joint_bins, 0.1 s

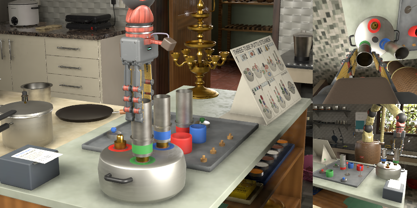R joints -46 29 23 70 0 59 46, 505 500 230, 0 -1 -100, 1 -100 1, 48. Torso joints 307. Base. Camera -153 1505 571, 50 -82 -26, -85 -52 -1

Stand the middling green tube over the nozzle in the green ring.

128 128 128 128 128 128 128 115 128 128 128 128
